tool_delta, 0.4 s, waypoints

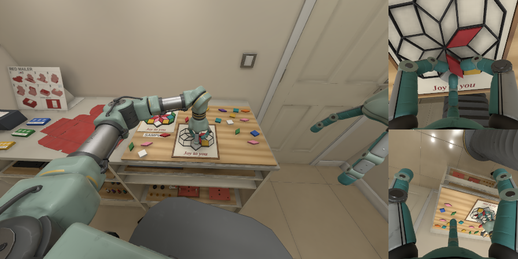R 337 226 170, 0 100 0, -96 0 27, 142, tips 0 -82 147, 71 41 147, -71 41 147. L 19 491 452, 0 100 1, 94 0 33, 22, tips 0 22 133, 15 -9 132, -15 -9 133. Base. Camera 524, 0 68 73, 100 0 0

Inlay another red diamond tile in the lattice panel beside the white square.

R500500500 L500500508500500501485t500496498i499502499m501503499
